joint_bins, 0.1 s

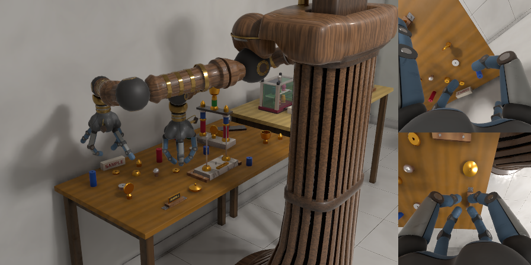R joints -12 70 -90 95 70 -92 -32, 403 291 886, -1 -1 -100, -75 66 0, 28, tips 0 -24 179, 24 0 179, 0 23 179, -24 0 179. L joints 74 86 -101 102 83 -80 -56, 620 500 927, 0 -1 -100, -8 100 -1, 50, tips 0 35 165, 143 0 160, 0 -34 164, -146 0 157. Torso joints 353. Base. Camera -878 1619 1713, 62 -70 -36, -75 -66 -1

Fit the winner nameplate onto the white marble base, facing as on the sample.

119 122 131 117 123 130 127 37 128 128 128 128 128 128 128 128 128 128 128 128 128 127 127 126 127 129 127 65 128 128 128 128 128 128 128 128 128 128 128 128 128 128 128 128
